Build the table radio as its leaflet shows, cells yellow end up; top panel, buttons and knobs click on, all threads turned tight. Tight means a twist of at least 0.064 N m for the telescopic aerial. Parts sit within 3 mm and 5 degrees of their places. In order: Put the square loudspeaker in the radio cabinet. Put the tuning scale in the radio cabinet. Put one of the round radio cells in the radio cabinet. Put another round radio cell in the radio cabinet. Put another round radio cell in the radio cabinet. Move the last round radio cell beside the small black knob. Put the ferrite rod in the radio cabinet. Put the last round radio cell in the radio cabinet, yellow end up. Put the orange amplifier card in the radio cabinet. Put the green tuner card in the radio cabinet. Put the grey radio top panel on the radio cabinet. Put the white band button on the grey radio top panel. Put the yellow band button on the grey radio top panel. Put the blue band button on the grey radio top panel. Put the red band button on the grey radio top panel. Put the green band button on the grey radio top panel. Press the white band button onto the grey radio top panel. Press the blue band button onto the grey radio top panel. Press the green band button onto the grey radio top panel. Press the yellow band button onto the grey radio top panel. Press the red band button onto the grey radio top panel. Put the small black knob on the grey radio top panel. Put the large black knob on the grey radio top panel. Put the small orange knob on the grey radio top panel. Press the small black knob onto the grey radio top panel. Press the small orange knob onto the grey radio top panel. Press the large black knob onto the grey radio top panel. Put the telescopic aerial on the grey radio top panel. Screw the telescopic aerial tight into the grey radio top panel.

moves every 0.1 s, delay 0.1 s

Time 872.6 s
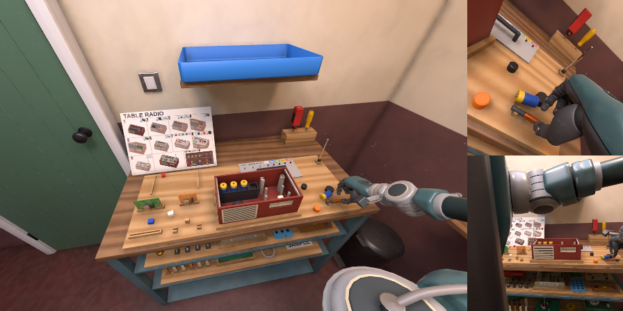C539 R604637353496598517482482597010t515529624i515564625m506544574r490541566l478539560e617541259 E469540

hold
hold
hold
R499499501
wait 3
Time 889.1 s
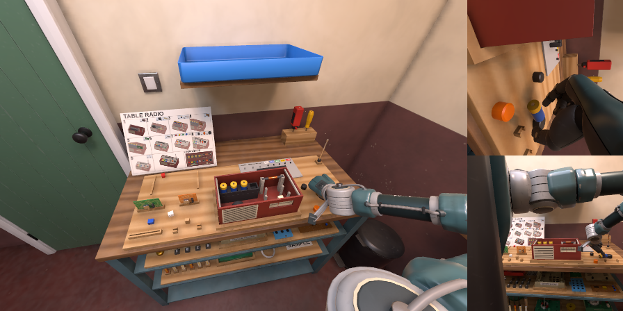C539 R589640359558576529455501589023t515520624i515574625m506544574r490540566l479539560e616551275 E469540

hold
hold
R500504510500501501500
R501509519
R505514520
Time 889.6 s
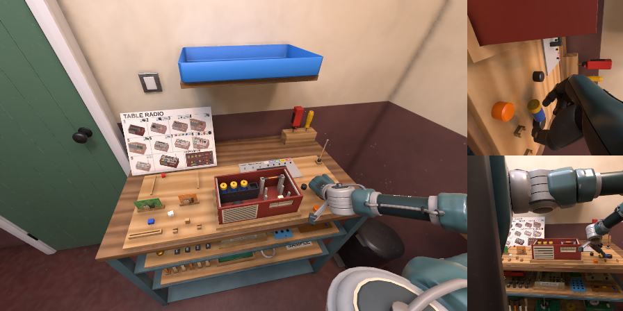C539 R590641361558577528456500590023t515520624i515574625m506544574r490540566l479539560e615551276 E469540

R508515513500501500500
R507510506
R504504502
R502501499
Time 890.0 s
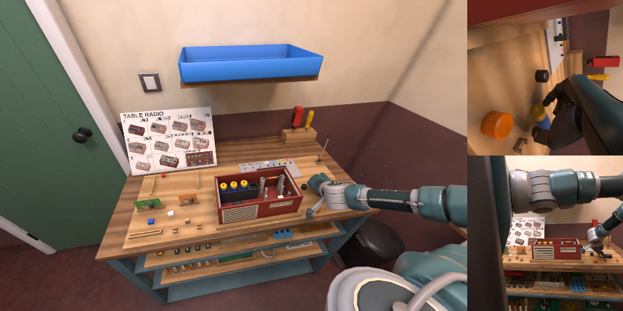C539 R592647367558577527457500590023t515520624i515574625m506544574r490540566l479539560e613554282 E469540

hold
hold
hold
Rt500505500i499495500
hold
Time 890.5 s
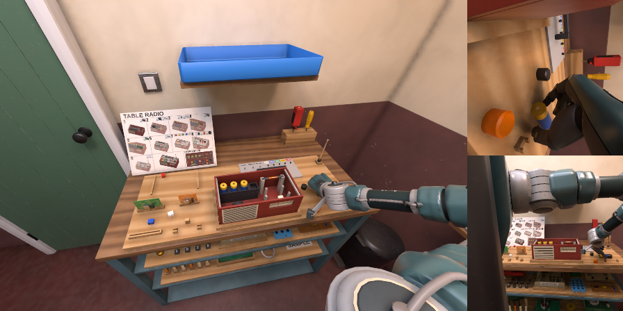C539 R593647367558577528457500590022t515521624i515573626m506544574r490540566l479539560e613554282 E469540

Ri500495500
Rt500503500i500494500
Rt500503500i500494500
Ri500494500
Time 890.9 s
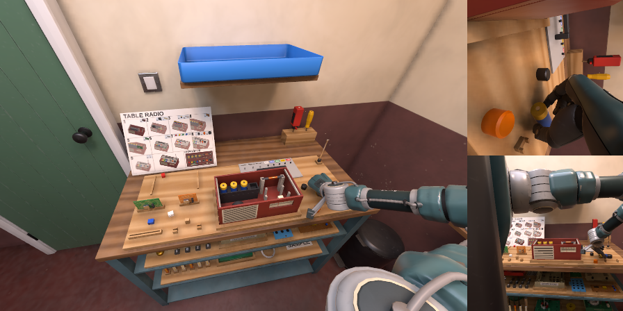C539 R593647367558577528457500590014t515526624i515566626m506544574r490540566l479539560e613554282 E469540

Rt500503500i501494500
Rt500502500i500496499
Rt501507499i501493498m500500498r500500499l500500498
Rt501511497i501489496m500500497r500500497
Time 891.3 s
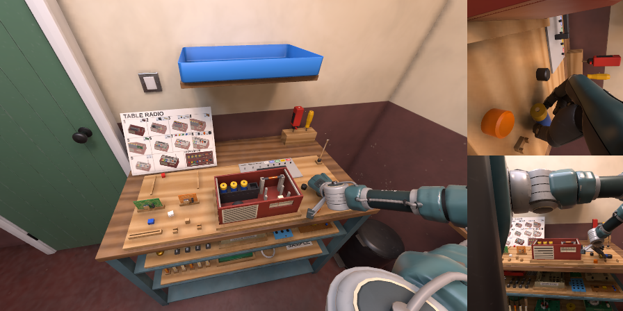C539 R593647367558577528457500590013t515526625i515563626m506544574r490540565l479539559e613554282 E469540

R500493500499502504500t501512497m500500497l501500497
R500480500496505510500t501513497i502488497m500500497r500500497
R501469500493508516500m500500497r500500497l501501497e507492478
R501465499492510522500m500500497e505486480
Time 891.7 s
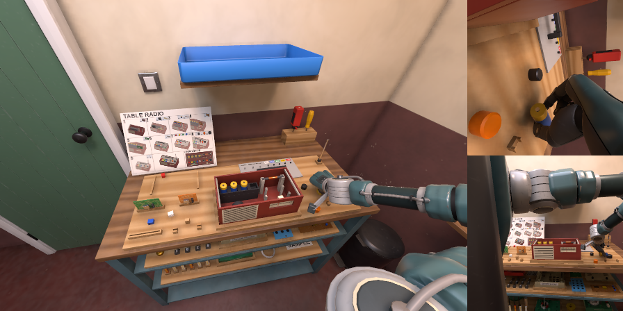C539 R593641367549585519462501593011t515527624i515563626m506544570r490540562l479539556e615551277 E469540

R501466499492512527500m500500497r500500497l500500498
R501468497492513529500m500500497r500500497l500500498
R500469496493513530500
R499471494494514531500m500500497r500501498l500501498e503493483
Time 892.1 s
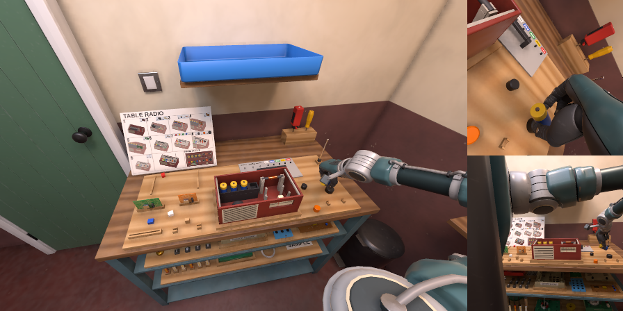C539 R592628366514599503479500598011t515527624i515563626m507544566r491540558l479540553e616544270 E469540

R498476491496514532500
R495487488497514532500
R495501486498514532500m500501498r499501499l500501499
R497516489500514532500
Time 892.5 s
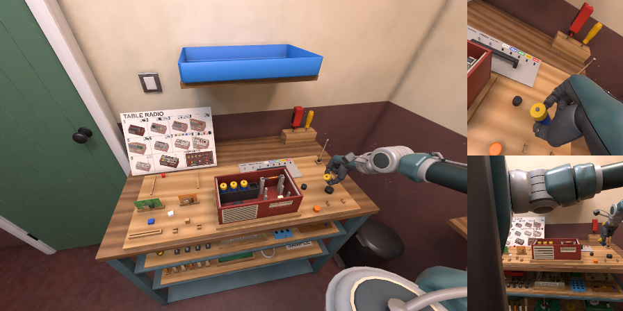C539 R589622362470595500499500600011t515527624i515563626m507545564r490541557l479541552e618546262 E469540

R501527493502514531500
R502533495503513530500r500501499l500501499
R501534496504512527500
R499532497504509522500
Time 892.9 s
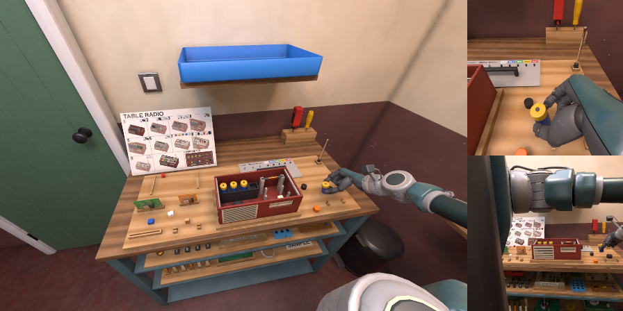C539 R589634360434574512518500598012t515527624i515563626m507545563r490542556l478542551e618567254 E469540

R498528498503507516500e488555490
R498518499502504508500
R498508500
hold
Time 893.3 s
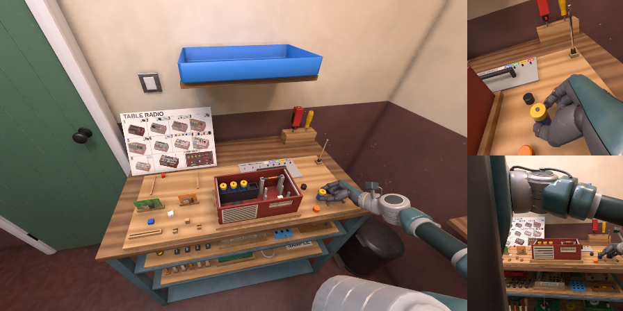C539 R588642360425563519524500597012t515527624i515563626m507545563r490542556l478542551e615582251 E469540

R499499500
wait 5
R499500500
Rt502513497r500501500
R499499500
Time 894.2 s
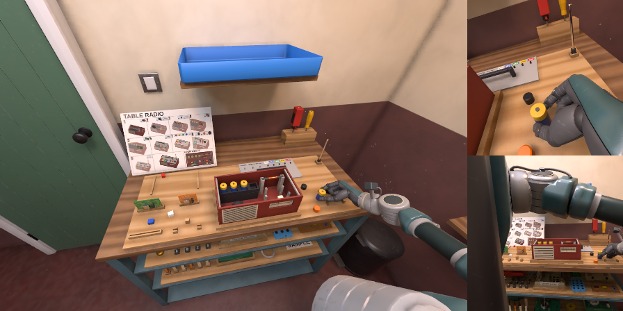C539 R589642360425564519524500597012t515527624i515563626m507545563r490542556l478542551e615582251 E469540

hold
hold
R498501500
R497503501
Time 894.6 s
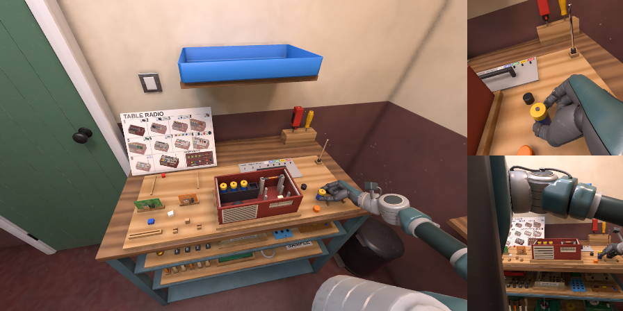C539 R589642360425564519524500597012t515527624i515563626m507545563r490543556l478542551e615582251 E469540

R497504501e497510502
R497504500e496512501
Re497509500
R499501499
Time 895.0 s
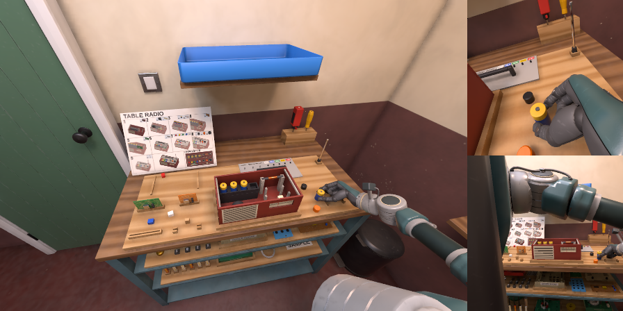C539 R588644361425564519524500597012t515527624i515563626m507545563r490543556l478542551e614585251 E469540

hold
hold
Rt502511497
Rt501505499i501494499
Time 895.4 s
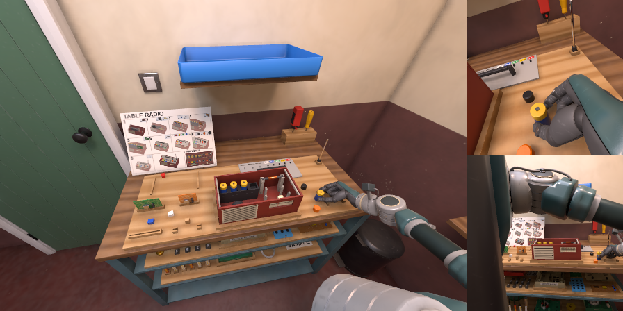C539 R588644361425564519524500597012t516527624i515563626m507545563r490543556l478542551e614585251 E469540

Rt499500500i500501500
Rt500499500
Rt500499500i500502500
Rt500498500i500502500
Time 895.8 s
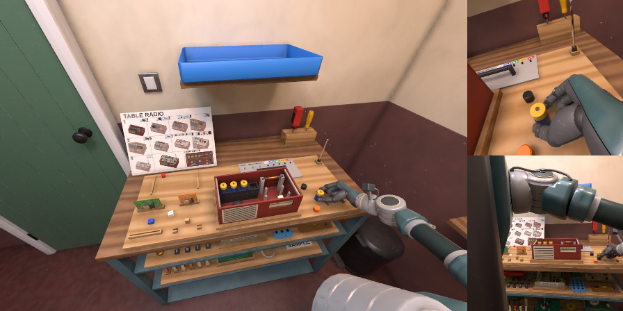C539 R588644361425564519524500597014t516526625i515565626m507545563r490543556l478542551e614585251 E469540

Rt500497500i500503500
Rt500492500i500509499m500501503r500500503l500499501
Rt500494500m500499506r500499504l501498505
Rt500497500m500500506r500496505l500498504
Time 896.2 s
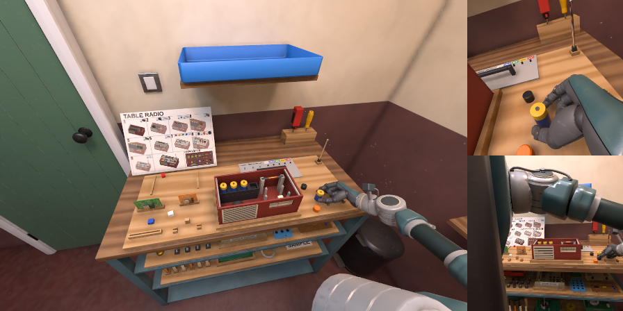C539 R588644361425564519524500597024t516520625i515573625m507545565r490543558l478541552e614585251 E469540

Ri500501500m500500506r500498505l501498506
R500498499m500499505r500500504
R502496499m500499504r500501503l501499504
R507493498m500499503r500500502
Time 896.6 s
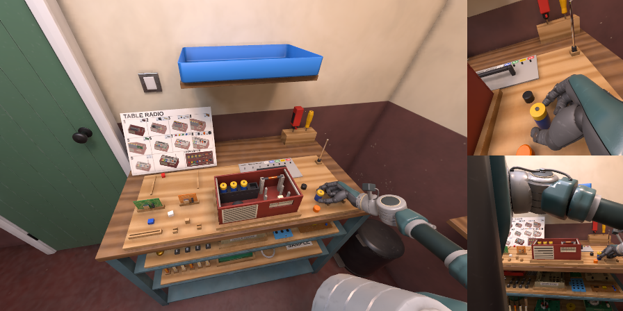C539 R588643361425564519524500597025t515519624i515574625m507544572r490541564l479539558e614585251 E469540

R513488496r500500502
R512488496r500499501
R505493497
Rr500500501
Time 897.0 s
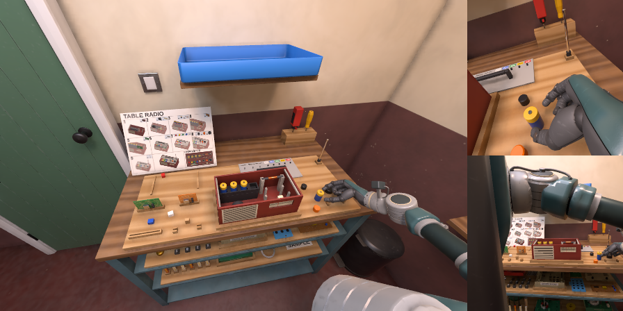C539 R593640360425564519524500597024t515519625i515574625m507544574r490540566l479539559e614584250 E469540

hold
hold
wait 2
Re496510500
Re493519498
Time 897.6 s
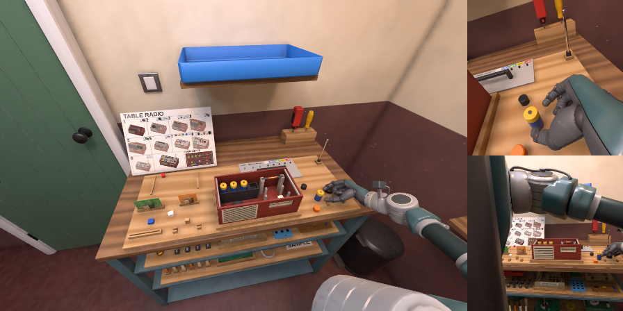C539 R593640359425564518524500597024t515519625i515574625m507544574r490541566l479539559e614585249 E469540

Re491523497
Rt500501500e491522498
R499490499499503496500e498503494
R499479499498506491500
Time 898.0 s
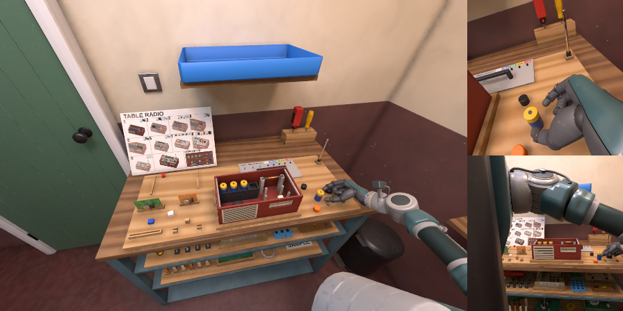C539 R593639359427565519526500597024t516520625i515574625m507544574r490541566l479539559e611591246 E469540

R497472499498509488500e515458493
R496473499498509487500e514454496
R495475499498510487500e511453500
R494476500498510487500e509452503
